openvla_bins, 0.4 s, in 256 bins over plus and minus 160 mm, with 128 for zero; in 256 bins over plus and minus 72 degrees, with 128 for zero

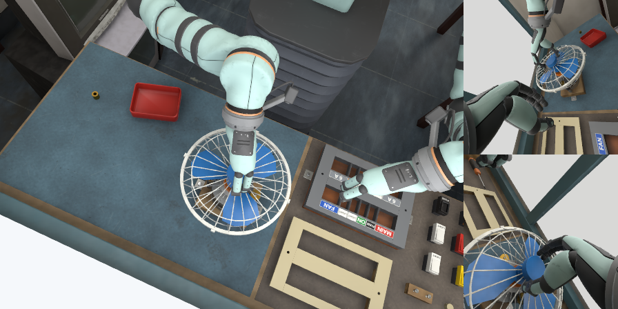R 15 31 592, -11 37 92, -5 93 -37, 53, tips 12 7 105, 20 72 105, 5 72 105. L 218 63 555, -11 36 92, 96 -20 20, 21, tips 12 -23 104, 20 -56 106, 5 -56 105. Base. Camera 756, 11 -36 -93

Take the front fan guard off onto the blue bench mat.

128 128 129 128 128 128 147 128 131 128 128 124 128 128 124 128 128 128 128 128 128 128 68 128 128 128 128 128 128 128 128 128 128 128 128
